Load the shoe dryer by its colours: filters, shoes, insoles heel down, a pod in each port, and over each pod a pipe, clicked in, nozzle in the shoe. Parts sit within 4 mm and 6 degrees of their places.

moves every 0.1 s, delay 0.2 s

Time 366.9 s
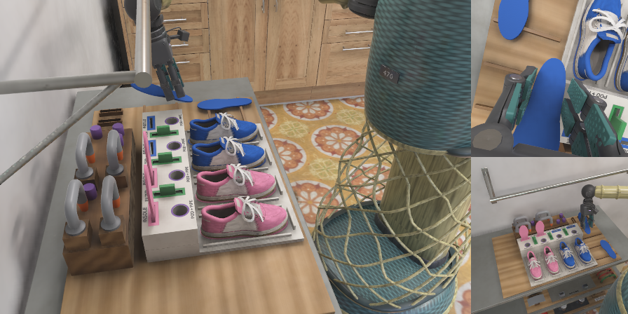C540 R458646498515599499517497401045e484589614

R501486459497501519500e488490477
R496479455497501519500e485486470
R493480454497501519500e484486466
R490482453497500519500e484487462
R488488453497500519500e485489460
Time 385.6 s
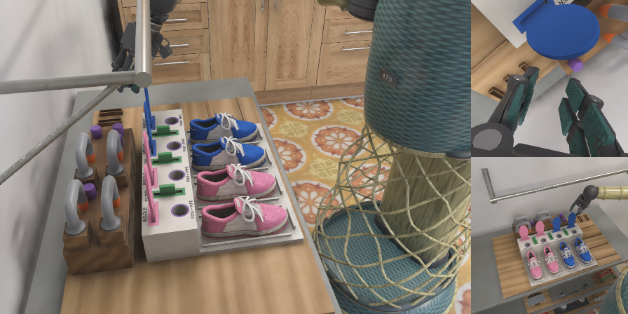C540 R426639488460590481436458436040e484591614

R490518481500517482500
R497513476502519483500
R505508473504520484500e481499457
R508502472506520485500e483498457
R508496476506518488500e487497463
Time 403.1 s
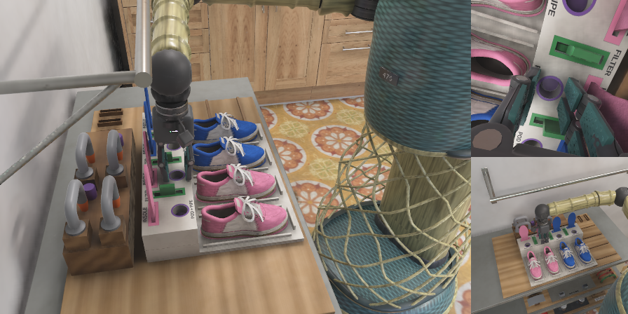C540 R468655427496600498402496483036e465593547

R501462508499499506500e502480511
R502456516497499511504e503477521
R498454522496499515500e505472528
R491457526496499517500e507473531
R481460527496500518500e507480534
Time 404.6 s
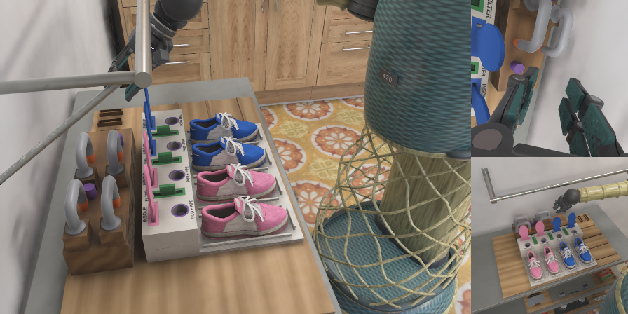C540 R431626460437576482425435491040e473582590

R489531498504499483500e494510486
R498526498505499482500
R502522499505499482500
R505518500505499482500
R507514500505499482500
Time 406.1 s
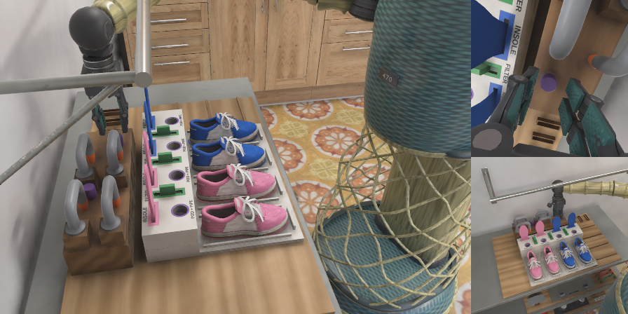C540 R427646458500600500402500482040e467588571

R500508501
R500516501
R500519502e499510500
R500516501e500511503
R500509501
hold
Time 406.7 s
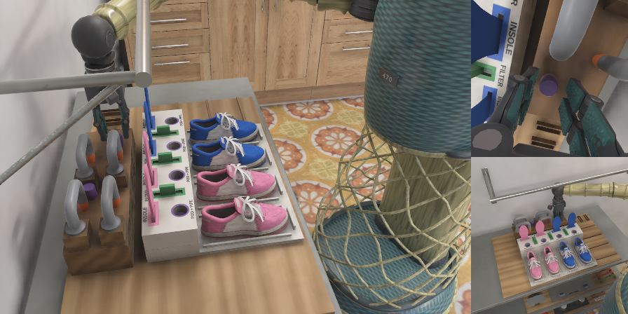C540 R426652459500600500402500482040e467591572

hold
R501499499500500500479
hold
hold
hold
hold
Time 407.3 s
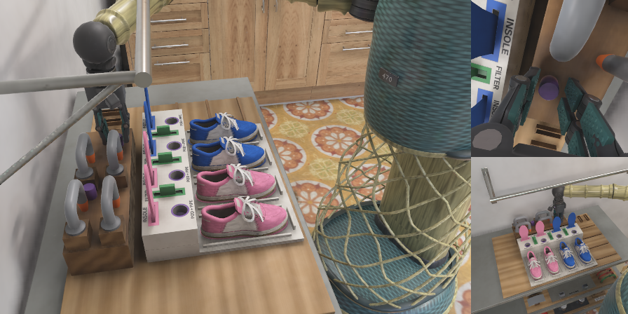C540 R426654459500600500402500482025e467591572

hold
R500488500500500500494
R500478502
R500480515499500500500
R501490531498500499500e508501532
R500497544497500498500e512507544
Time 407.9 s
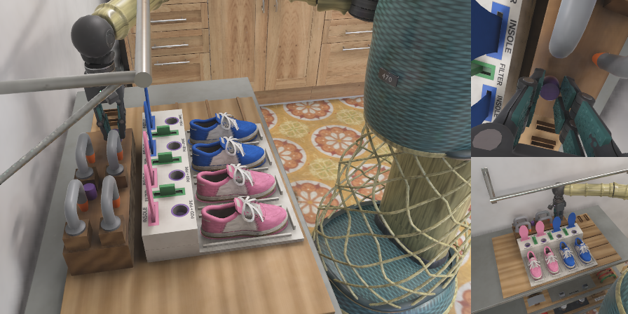C540 R426648460500600500402500482024e468588575

R500500550497499498500e515507548
R504499551497499499500e519503551
R511498550497500499500e521504550
R524497543498501500500e523505549
R536497533499502501500e523503544
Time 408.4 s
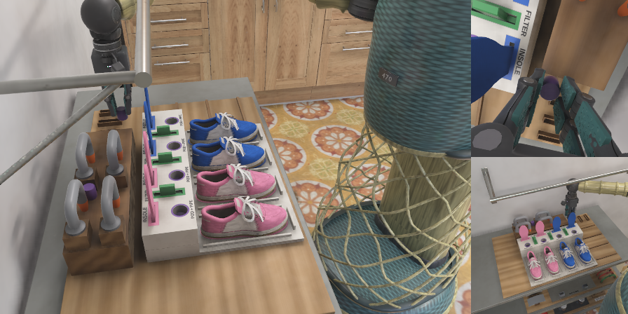C540 R427647485502600494402500481024e477591601

R546497519500502501500
R550495506500502501500
R548495489
R543495474501500500500e492498487
R536495461502500500500
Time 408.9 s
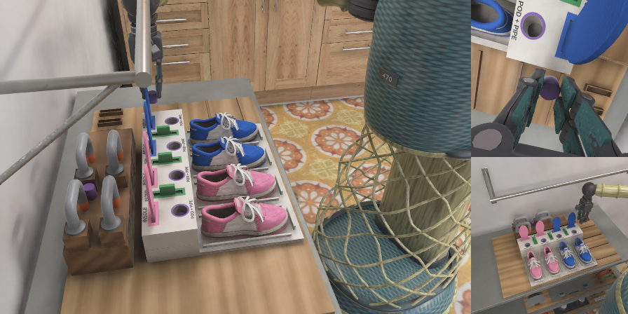C540 R448645497498600491401497484024e485591616

R528496454503500500500
R522497450503499500500e476492452
R516499449502499500500e478494451
R507504449502499501500e479498447
R499507451502499501500
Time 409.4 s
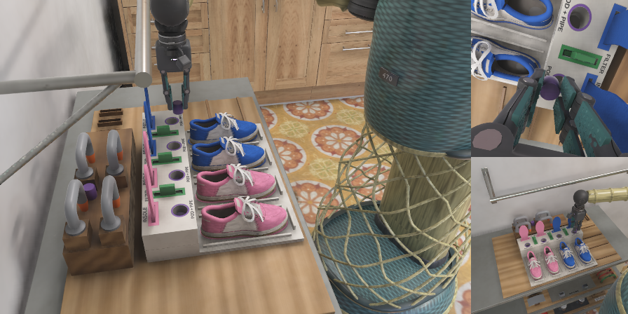C540 R465643475498600496401497483024e474587595

R494509458502499501500
R491508469501499502500
R494504484
R498502496
hold
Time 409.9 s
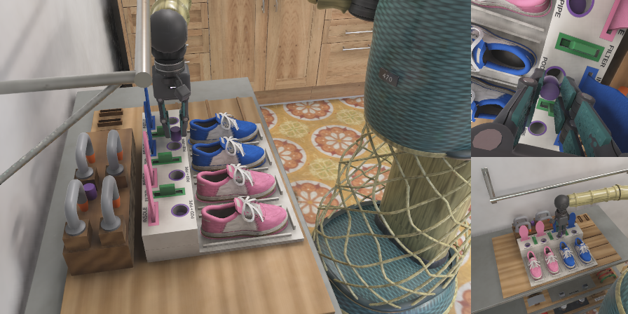C540 R463647453496600499402496481024e468586574

hold
R500503500501501500500e499506500
R500507501501502500500e499506500
R499510501e500504500
R500510501e500505500
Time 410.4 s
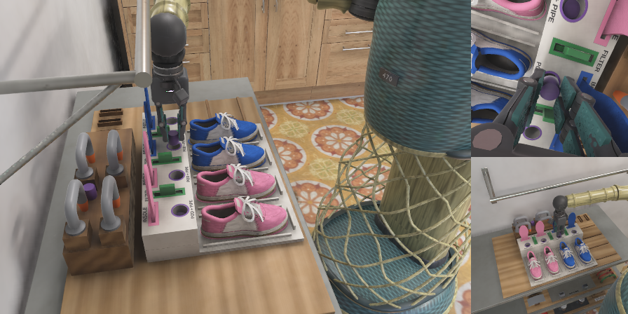C540 R463648453496600500402496482024e468588574

R500511500
R500512500
R501509500
hold
hold
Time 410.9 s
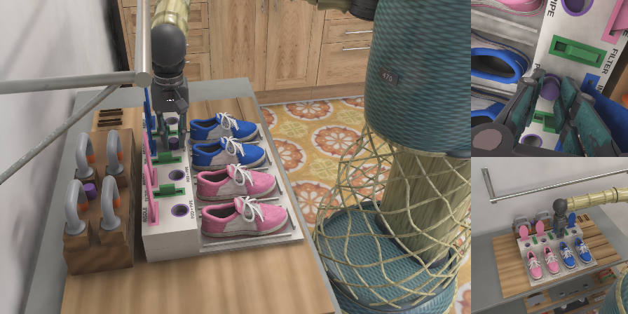C540 R463654454496600500402496483024e468590574

R500500499500500500512
R500500499
hold
hold
hold
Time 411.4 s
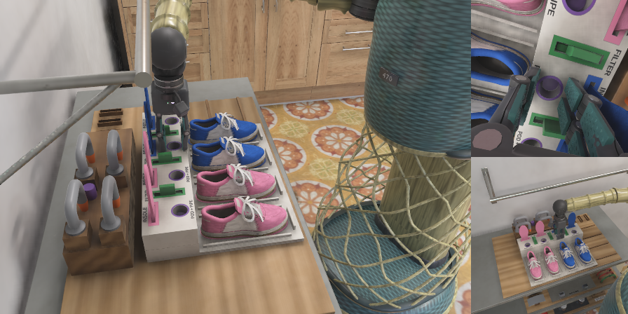C540 R463654454496600500402496483037e468590574

hold
Re500506502
Re499518500
Re499524501
Re500524500
hold
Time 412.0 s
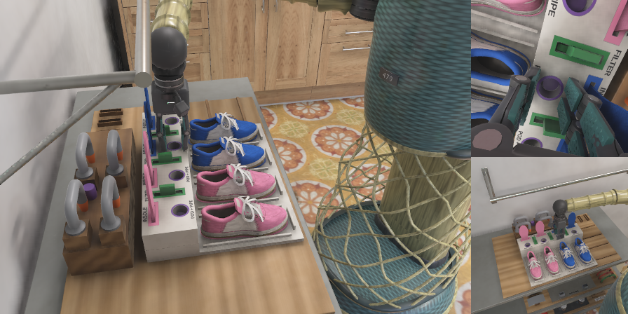C540 R463654453496600499402496483037e467596574

hold
hold
hold
hold
hold
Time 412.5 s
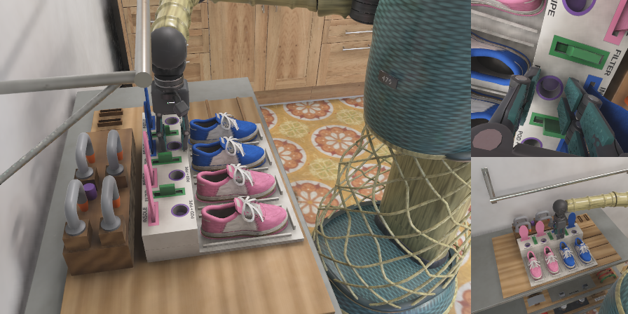C540 R463654454496600500402496483036e467600574

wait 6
R501500499
hold
hold
hold
hold
R500500500500499500500
hold
hold
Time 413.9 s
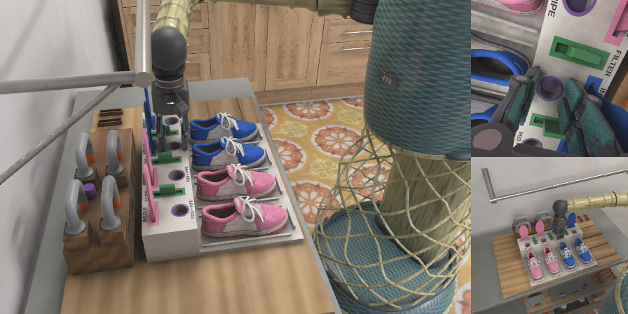C540 R463655453496600500402496483036e467599574

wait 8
R501499499
hold
hold
R500500500
hold
hold
hold
Re499506500
hold
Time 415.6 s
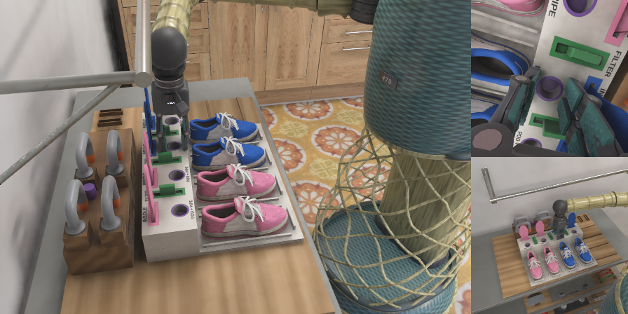C540 R463654453496600499402496482037e467599574

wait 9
R501500500
hold
hold
hold
hold
